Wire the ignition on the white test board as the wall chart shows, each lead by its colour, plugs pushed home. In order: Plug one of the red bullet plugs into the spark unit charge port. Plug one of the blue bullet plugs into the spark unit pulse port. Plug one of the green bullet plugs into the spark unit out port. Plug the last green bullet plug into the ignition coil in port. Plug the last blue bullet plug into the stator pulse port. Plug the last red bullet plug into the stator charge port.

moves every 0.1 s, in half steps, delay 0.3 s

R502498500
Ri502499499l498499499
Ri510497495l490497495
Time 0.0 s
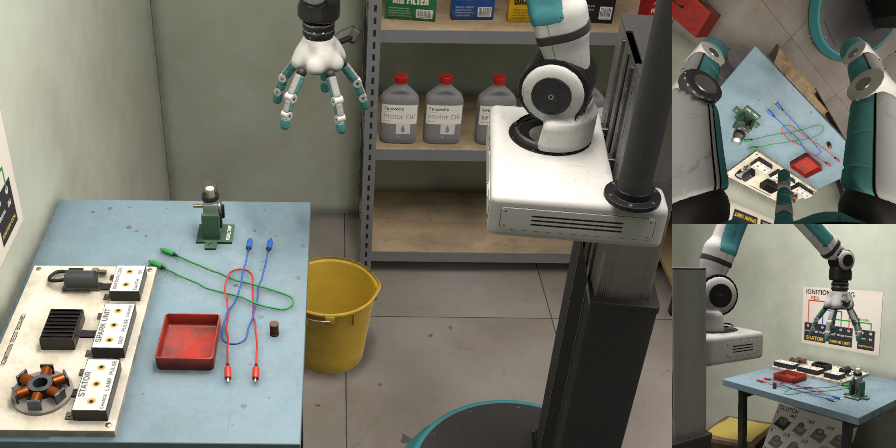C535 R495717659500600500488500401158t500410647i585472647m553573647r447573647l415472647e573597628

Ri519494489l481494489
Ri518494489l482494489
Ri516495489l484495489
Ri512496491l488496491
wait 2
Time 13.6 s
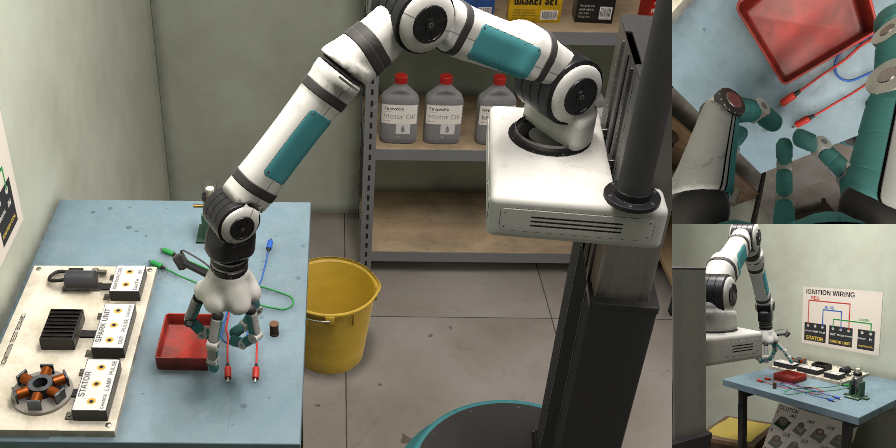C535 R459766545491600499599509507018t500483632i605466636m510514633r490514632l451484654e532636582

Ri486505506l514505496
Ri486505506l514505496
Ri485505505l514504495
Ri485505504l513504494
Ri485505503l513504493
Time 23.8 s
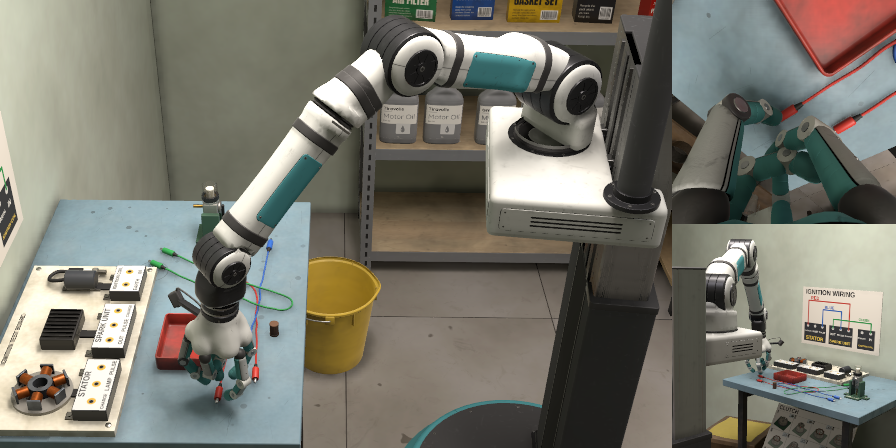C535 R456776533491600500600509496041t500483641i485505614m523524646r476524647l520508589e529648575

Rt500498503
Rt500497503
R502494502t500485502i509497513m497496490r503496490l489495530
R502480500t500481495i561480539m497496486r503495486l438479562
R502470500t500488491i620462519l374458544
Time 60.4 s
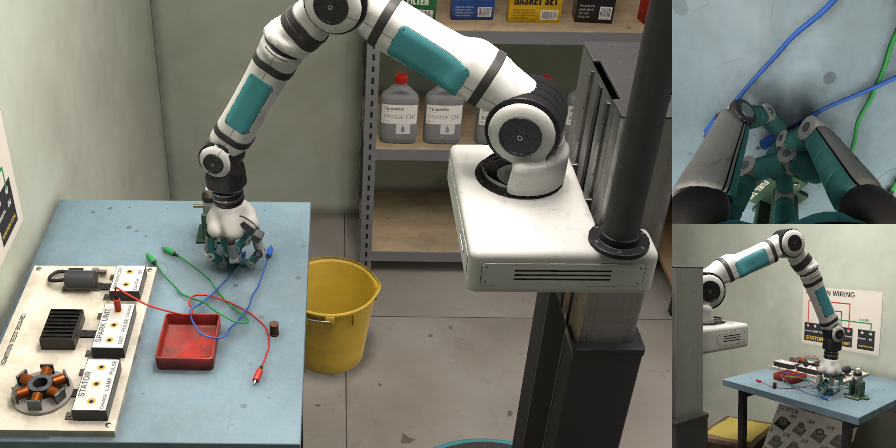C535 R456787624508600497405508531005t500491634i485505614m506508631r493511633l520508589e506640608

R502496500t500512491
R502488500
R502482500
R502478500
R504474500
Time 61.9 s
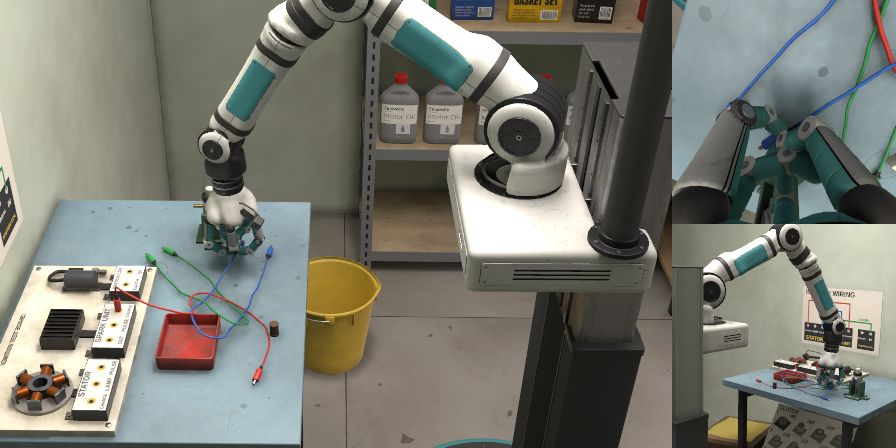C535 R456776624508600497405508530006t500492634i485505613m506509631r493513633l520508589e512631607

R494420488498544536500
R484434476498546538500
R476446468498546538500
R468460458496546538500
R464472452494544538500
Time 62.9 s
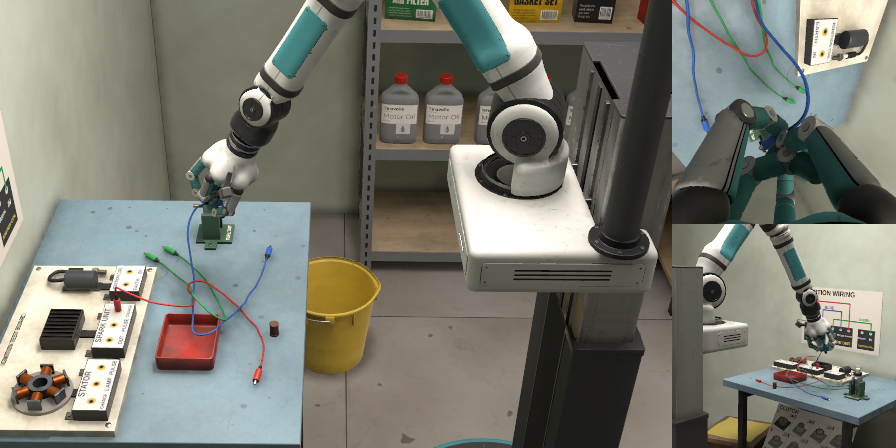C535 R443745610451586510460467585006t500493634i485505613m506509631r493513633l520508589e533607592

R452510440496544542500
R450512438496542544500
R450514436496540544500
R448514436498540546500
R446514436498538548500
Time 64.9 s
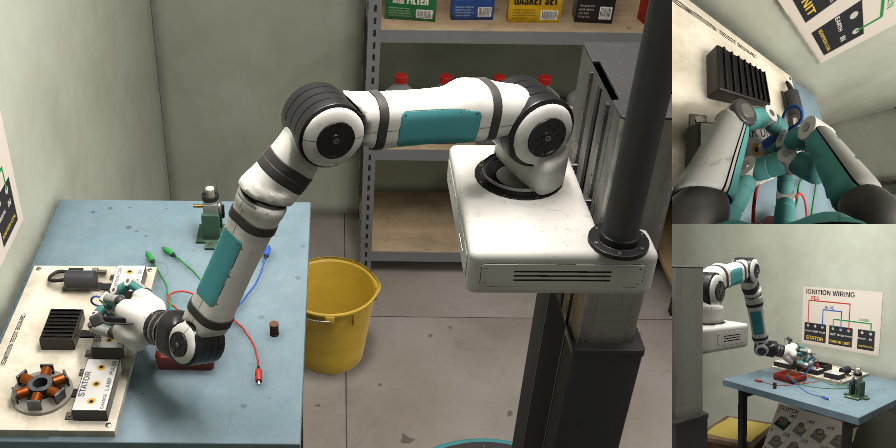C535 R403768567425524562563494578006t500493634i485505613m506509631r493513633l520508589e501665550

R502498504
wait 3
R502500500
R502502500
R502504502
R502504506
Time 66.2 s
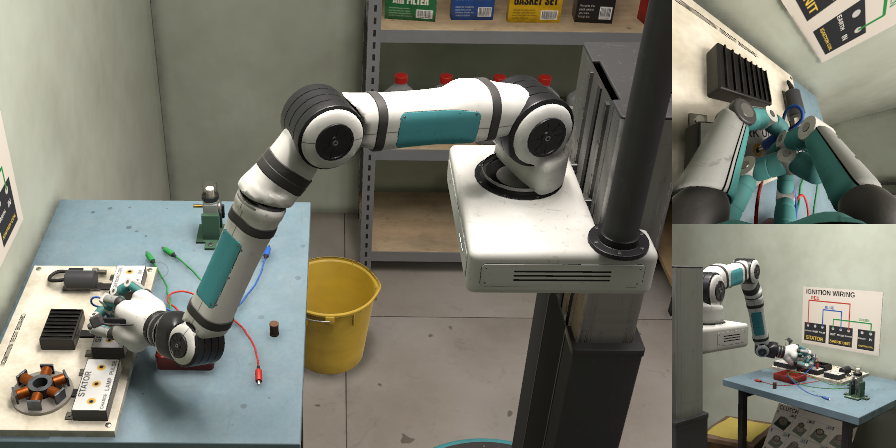C535 R403769568425524562563494578006t500493634i485505613m506509631r493513633l520508589e500666550

R510510500
R514512498
R518514498
R520514500
R520516500
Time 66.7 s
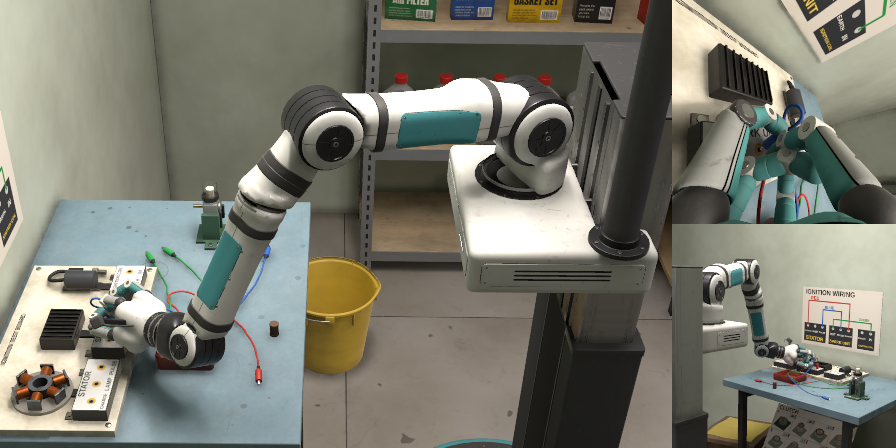C535 R403769567425524562563495578006t500492634i485505613m507508631r494513633l520508589e500667550

R518516502
hold
hold
Rm496493495
hold
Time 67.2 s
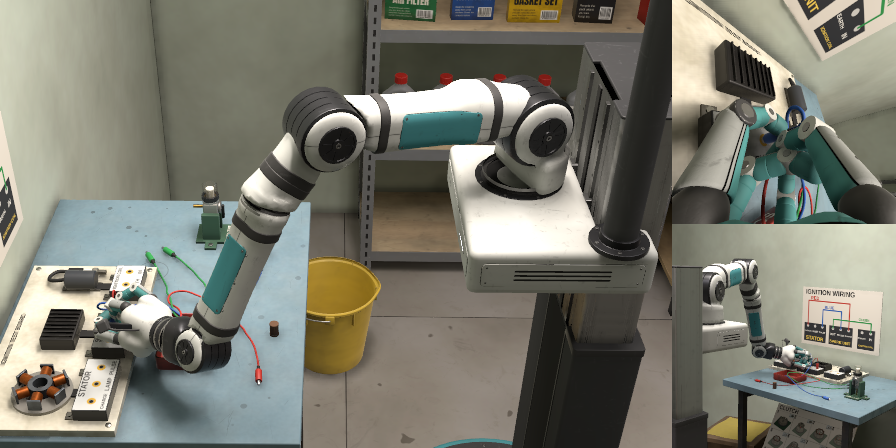C535 R406770566425523562563495578006t500492634i485505613m506509630r495513634l520508589e501667548

R510514510
R510516512
R510520512
R510524510
R510526508
R510524508
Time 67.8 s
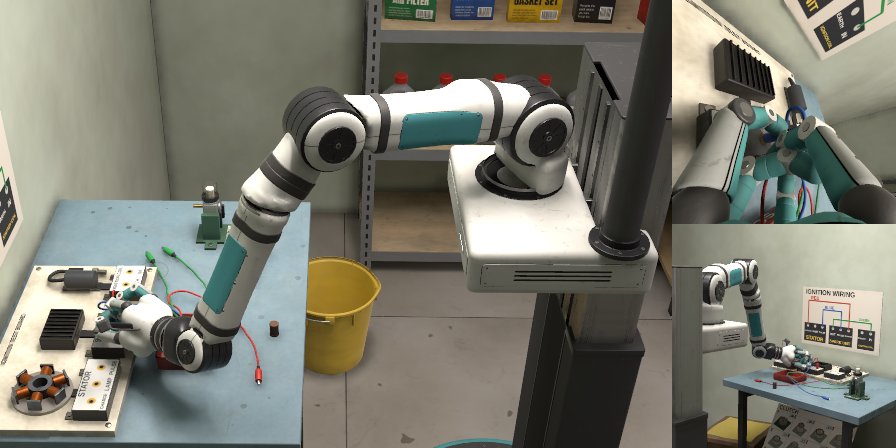C535 R406770566425523562562495578006t500492634i485505613m506509630r494513634l520508589e501667548

R510528508i494502488l498498509
R510530508l497496512
R510530508l498495512
R510528508
R510520508l498494512
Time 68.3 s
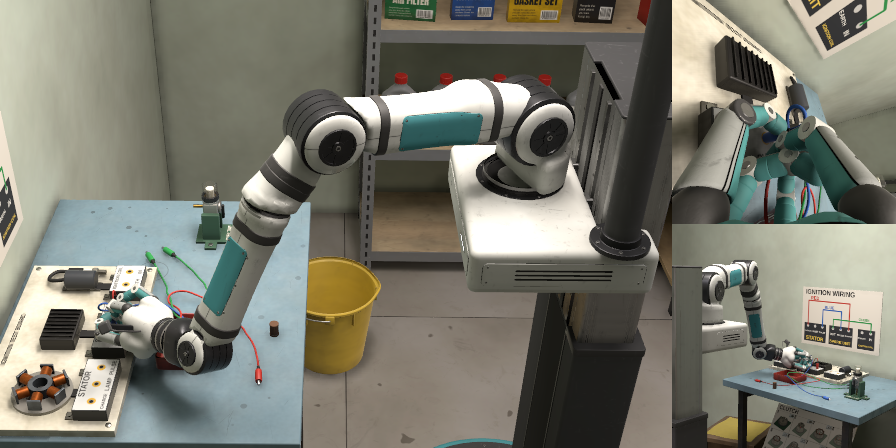C535 R406771566425523561562496578006t500491634i485505612m506508630r495512634l522508588e501668548

R510512508
R510506508i494503488l497500505
R510500506l496500506
R510500506l497500505
Rl498499505
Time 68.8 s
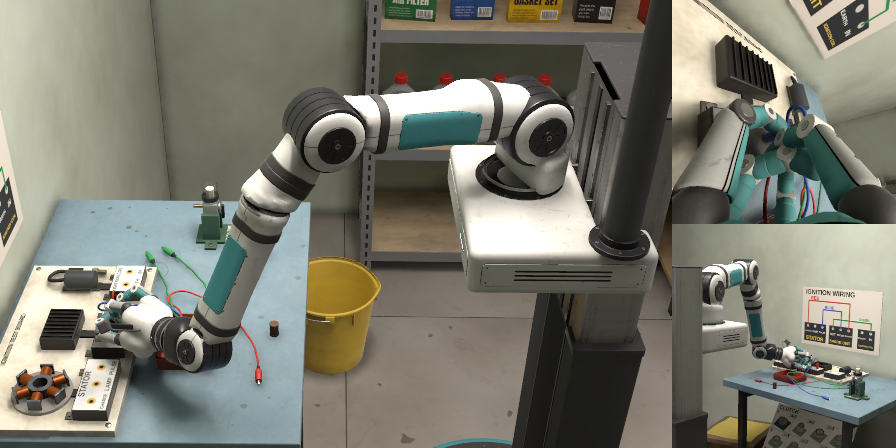C535 R406771566425524561562495578006t500492635i485503613m506509630r494512634l522506590e501667549

Rr506490491
hold
Rt500499497m504506505r497504499l499499506
Rt500489502m504505500r496505499
Rm508508507r492509506
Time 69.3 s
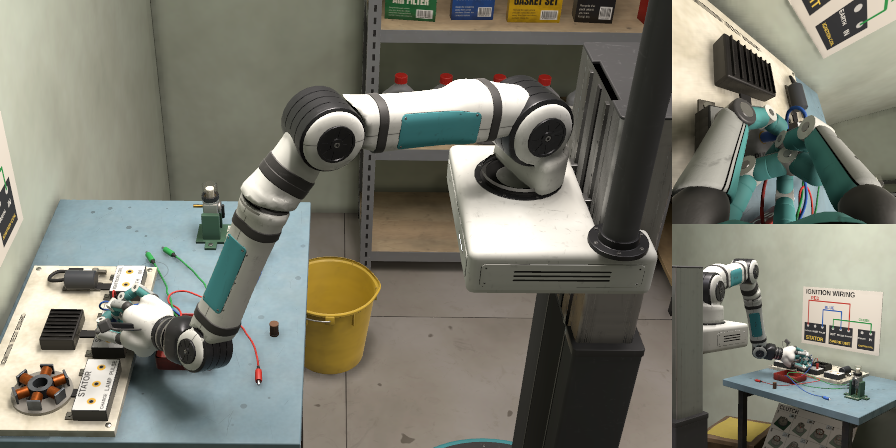C535 R406771567425524562562495578006t500492635i485505612m505509630r493512634l521507587e501667549

Rt500488504m508509507r495506505
Rt500496503m505506505r499501503
Rt500502503m501501503r501497502
Rt500505502m499498502r502495501
Rt500505501m498497502
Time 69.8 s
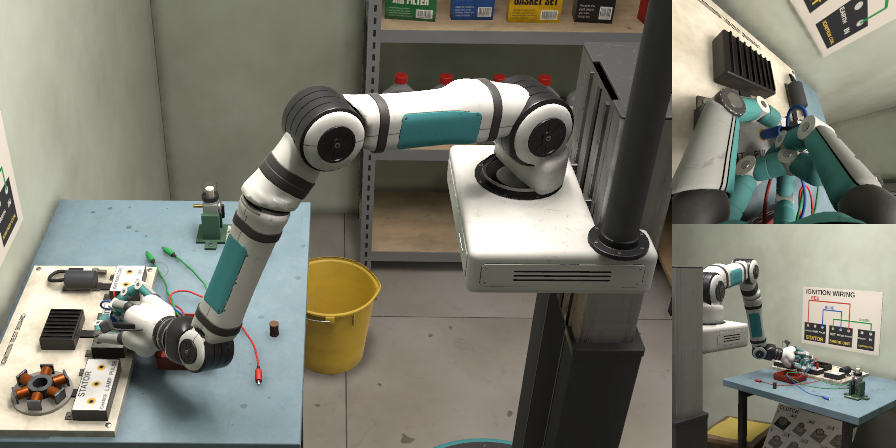C535 R407771567425524562563494578029t500479638i485505612m513519638r488519637l521507587e501667549

Rt500504497m499498502r501498502
Rm500500503r500500503
Rm501501503
Rt500501498m502502503r498502503
Rm502503503r498502503
R508498500t500501499m502503503r497503503
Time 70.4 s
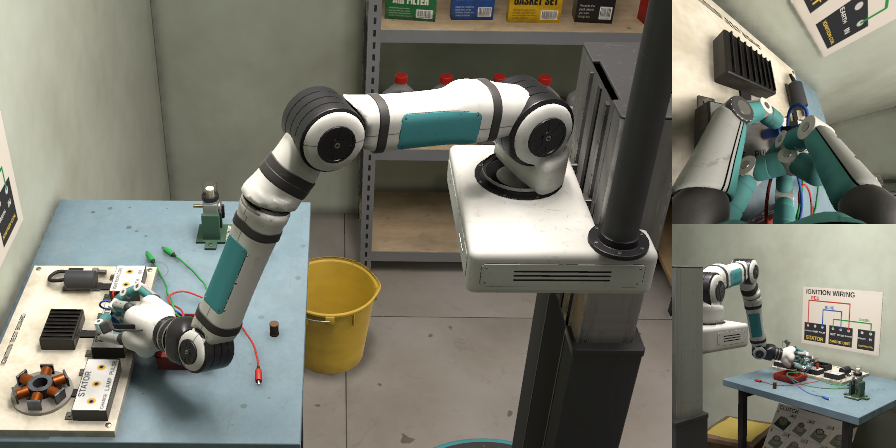C535 R407771567425524562563494578020t500486637i485505612m512518642r490515641l521507587e501667549

R528494482r497503503
R552488462t500501497r497503503
R570468446502498498500t500501498m501501501r498502503
R574450444504492490500t500501500
R550432466506480478500t500500501
R522420492508468466500t500499501i494502488
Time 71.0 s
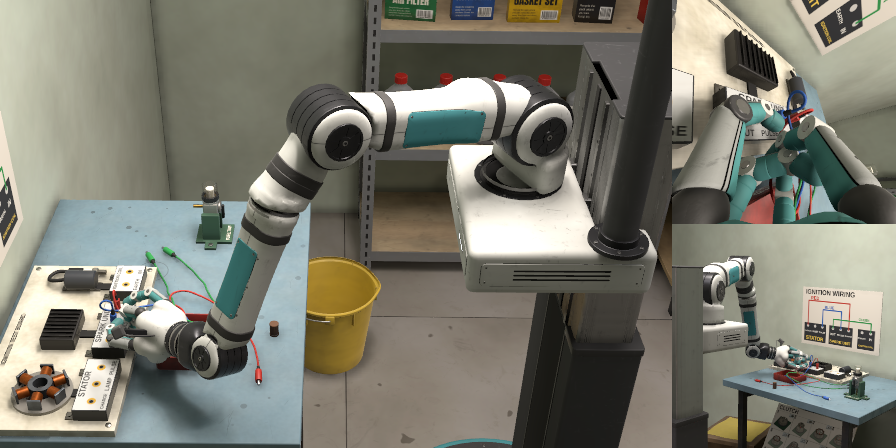C535 R416768559425524561562493578026t500487634i485505612m515521646r486519646l521507587e505661542

R506416514512462458500t500499501
R502420526514458458500
R502448522510470472500t500500501
R502480510t500500501
Rt500499502
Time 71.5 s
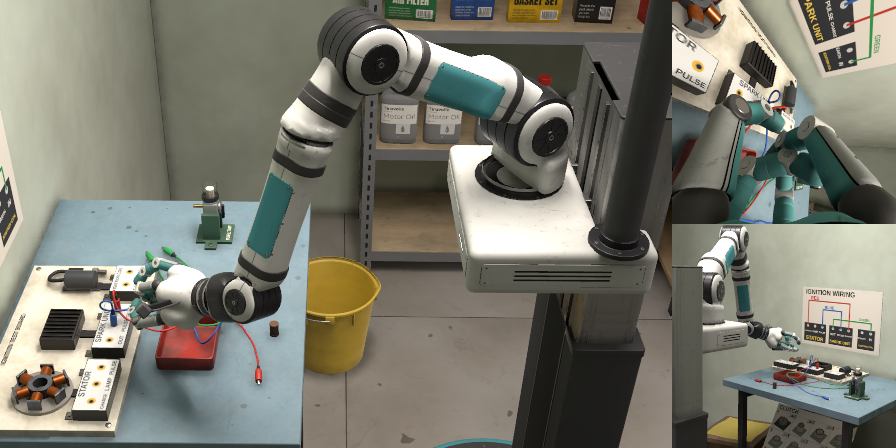C535 R423748556420544540530471591027t500487636i485505612m516522647r486519647l521507587e517629552

hold
R502496506500498498500t500498497i501500503m497496494r502497494l494497522
R502480524506484486500t500497495i548485538m496494489r504494486l450483561
R500462548514466472500i609465530m497495491l385462554
R498460564520456464500i612465509m497496491l377460531
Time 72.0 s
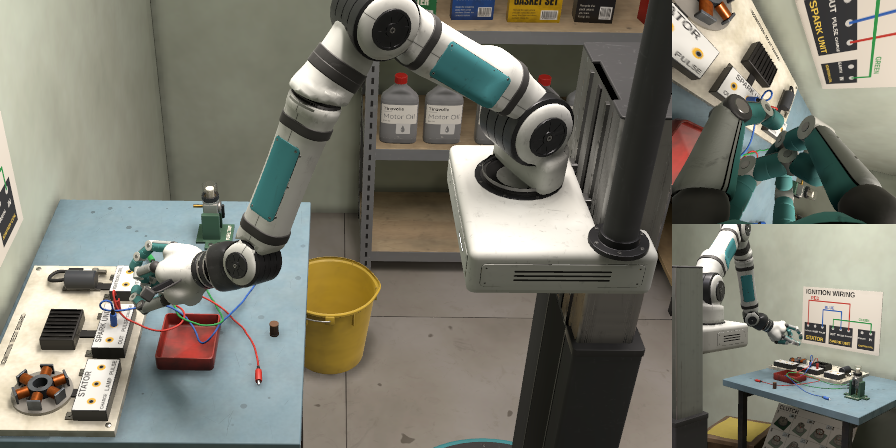C535 R423746557420548537523467592026t500486637i485504613m515521646r487518645l521507589e518625554

R498472568522452464500t500500499i580475486l409470493
R498484566522450466500t500499500i535489483l461487483
R498492566522450468500i513496491l486495491
R496496566520450470500t500501498i511496491l492497494
R498500562520450472500t500500499
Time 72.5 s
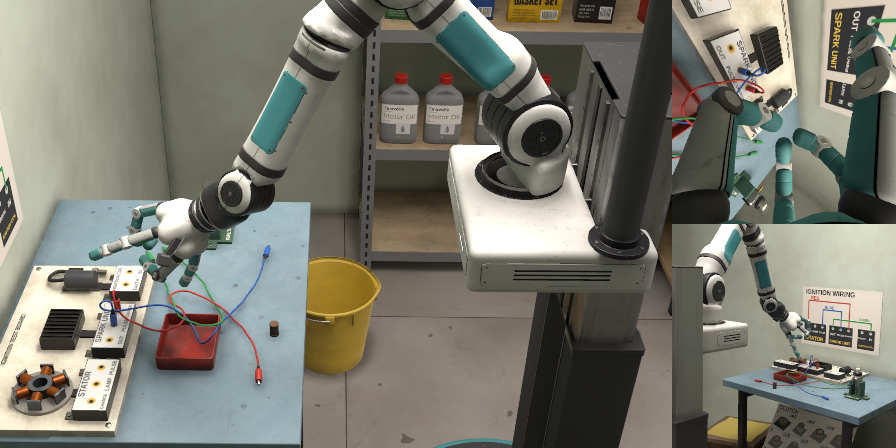C535 R422739572428567516473451583017t500484632i602467638m510514633r490513633l398467638e526612573

R500500550516458480500l496499496
R500500534510470488500t500499501l495499496
R502502526508478490500
R504504526508480490500
R502502528510478490500
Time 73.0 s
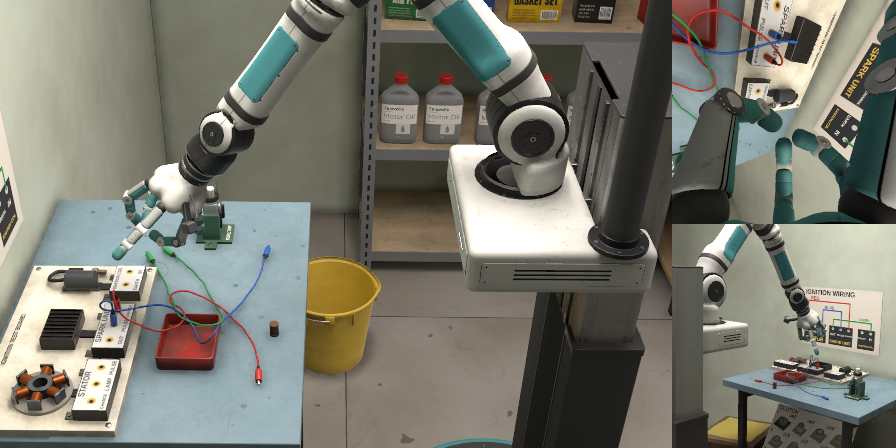C535 R421738585441581501433450555017t500483632i612463629m510513632r490513633l390464631e527611584

R502502538514466486500
R500502552518454482500
R498500558518448478500
R496500558520444478500
R496500558520444478500
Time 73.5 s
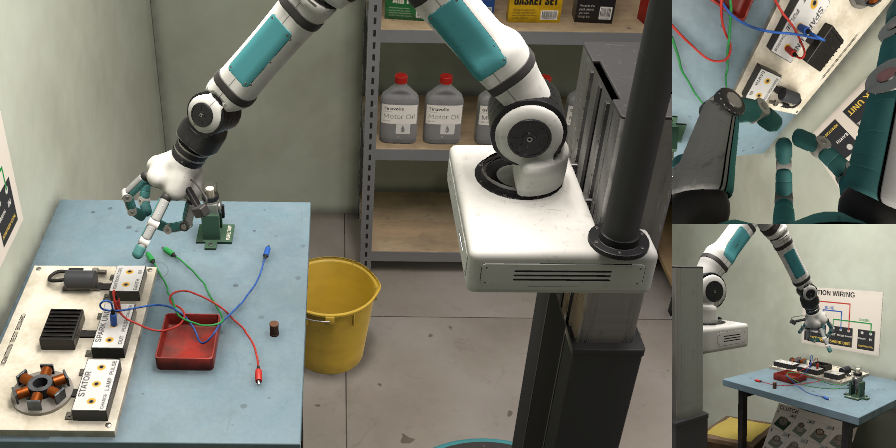C535 R422739594453588495414455525018t500483632i613463629m510513632r490513633l387464629e526612589

R496500558518446478500
R496500562518446476500
R498500564520444476500
R496500568518446476500
R496502574518448474500
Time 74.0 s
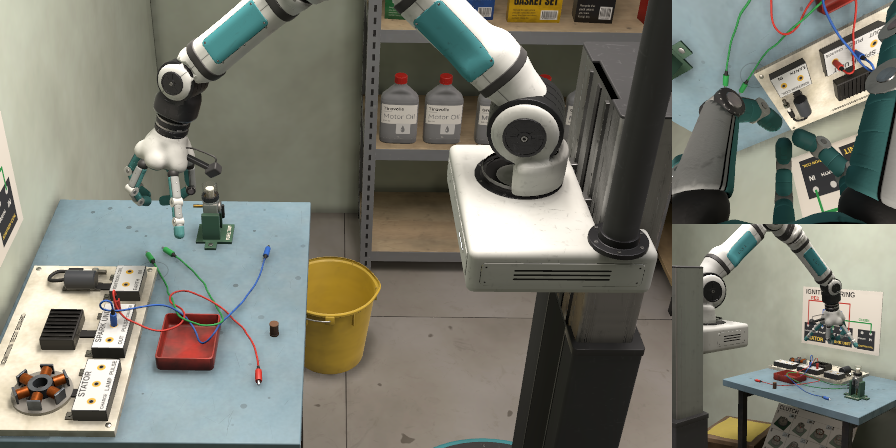C535 R421739610477597493408476469018t500483632i613463629m510513632r490513633l387464629e518620597

R496502576516454476500
R496502570512464480500
R500500546508480488500
R502500516504494496500
hold
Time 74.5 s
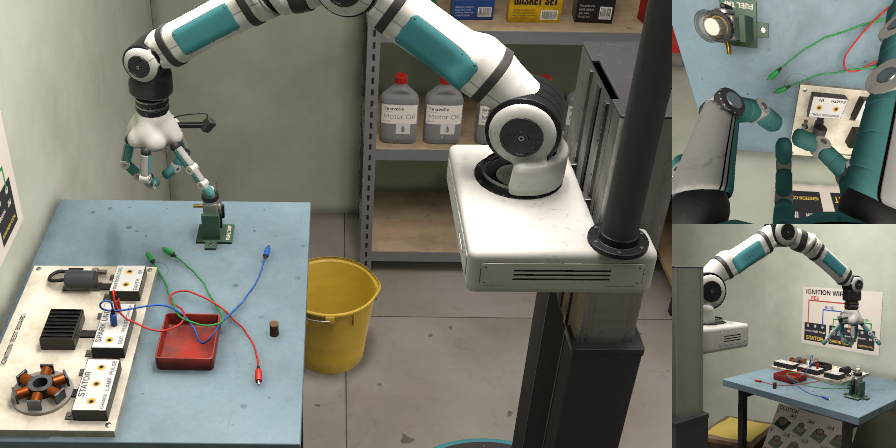C535 R420740631502600502430503428018t500483632i613463629m510513632r490513633l387464629e509633604

hold
hold
hold
R502498498
R502500496
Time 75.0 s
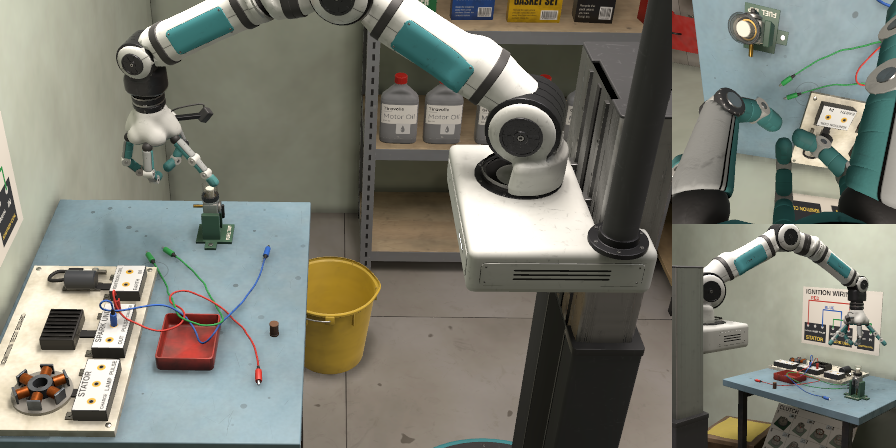C535 R420740633504600504432505427018t500483632i613463629m510513632r490513633l387464629e509635605

hold
hold
R504498500
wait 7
Rl500500499
Rl512504510
Rl512504510
Rl513504509
Rl513504509
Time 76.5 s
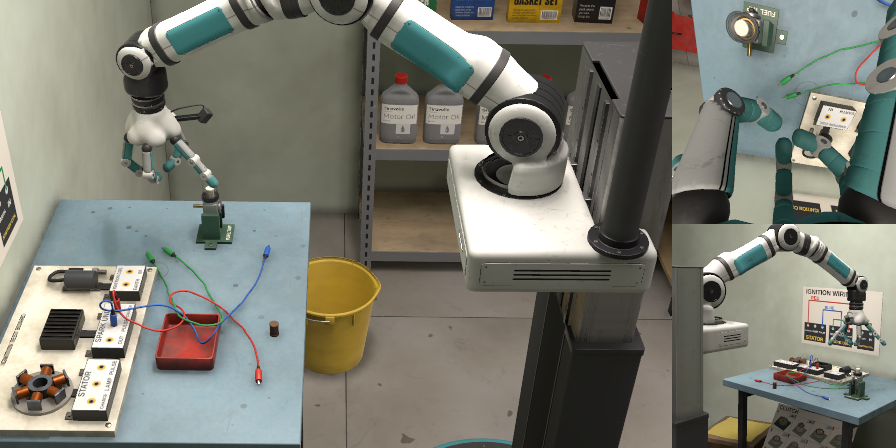C535 R420740632504600504432505427018t500483632i613463629m510513632r490513633l388464630e509635604

Rl514504508
Rl514504507
Rl514504507
Rl514505506
Rl515505505
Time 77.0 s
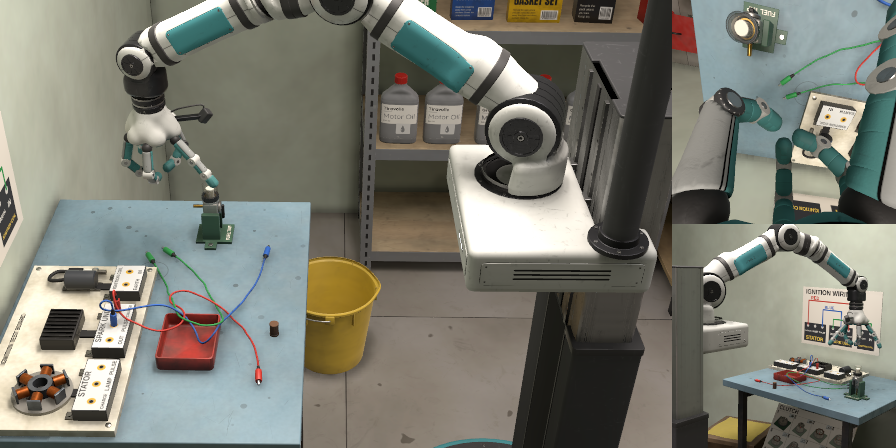C535 R420740632504600504432505427018t500483632i613463629m510513632r490513633l406469643e509635604

Rl515505504
Rl515505503
Ri502500498l515505502
Ri493502506l515505502
Ri488504510l515505501
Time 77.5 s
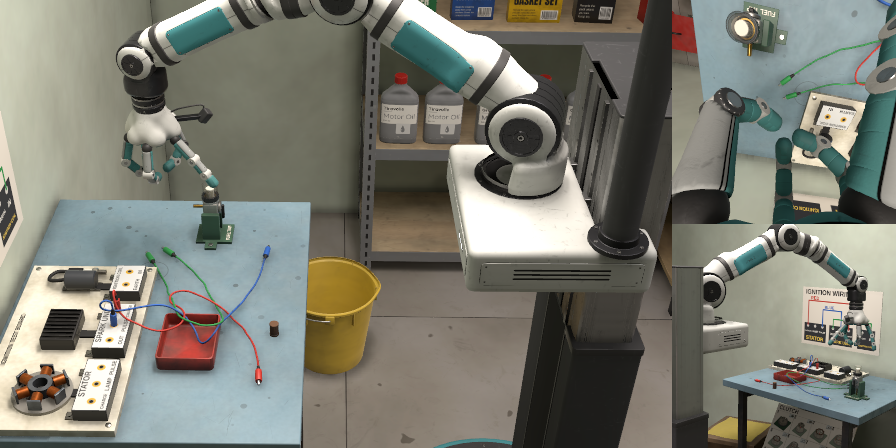C535 R420740632504600504432505427018t500483632i613463629m510513632r490513633l429477652e509635604

Ri488504510l515505500
Ri487504509l515505499
Ri487504508l515505498
Ri486505508l515505498
Ri486505507l515505497
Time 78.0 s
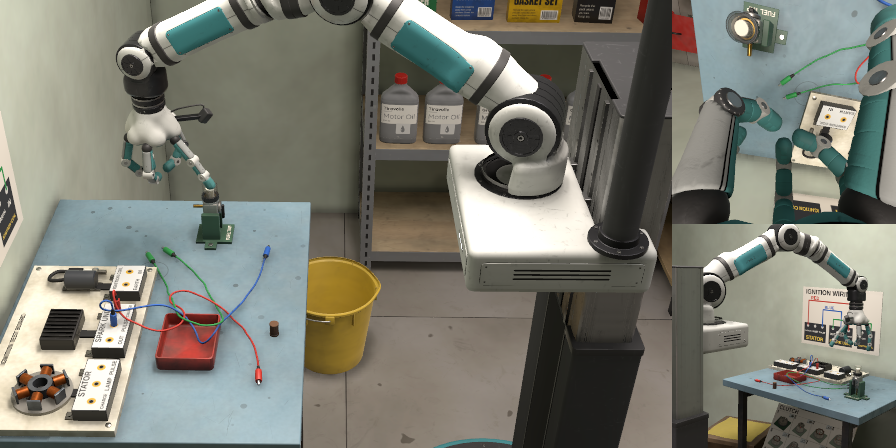C535 R420740632504600504432505427018t500483632i602467638m510513632r490513633l452484654e509635604

Ri486505506l514505496
Ri485505505l514505495
Ri485505505l514504495
Ri485505504l513504494
Ri485505503l513504493
